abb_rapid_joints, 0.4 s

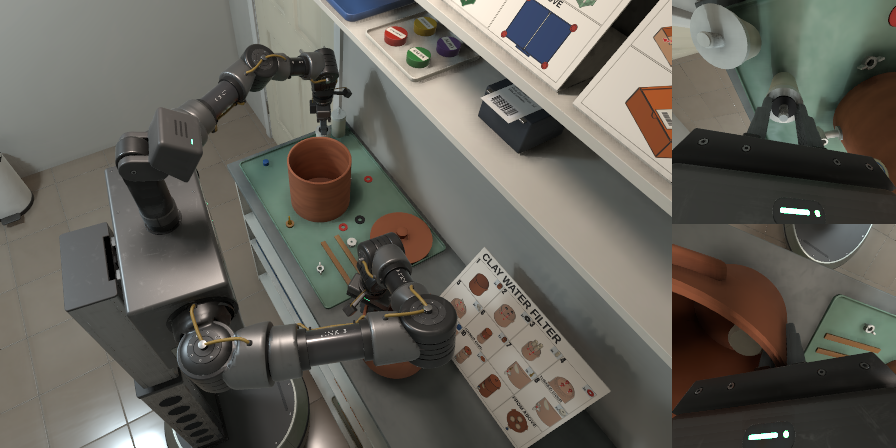R joints 96 20 -111 114 -68 -1 143, 444 -131 139, -3 3 -100, -64 77 5, 8. L joints 93 43 -127 46 -64 25 -100, 585 576 117, 0 0 -100, -30 -95 0, 33. Torso joints 854. Base. Camera 152 -627 1317, 22 54 -81, 93 -36 1
T_ROB_R: MoveAbsJ [95.9,19.6,-111.2,113.8,-68.2,-0.8,142.9], vmax, fine, tool0;
T_ROB_R: g_MoveTo 8.4;
T_ROB_L: MoveAbsJ [92.7,43.5,-127.2,46.1,-64.2,25.2,-99.9], vmax, fine, tool0;
T_ROB_L: g_MoveTo 32.9;
Set_torso [854.0];
Set_base [0.0,0.0,0.0];

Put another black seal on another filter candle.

T_ROB_R: MoveAbsJ [95.8,18.9,-111.4,113.7,-68.7,-1.3,143.5], vmax, fine, tool0;
T_ROB_R: g_MoveTo 25.4;
T_ROB_L: MoveAbsJ [92.6,43.3,-127.3,45.8,-64.2,25.3,-99.9], vmax, fine, tool0;
T_ROB_L: g_MoveTo 71.9;
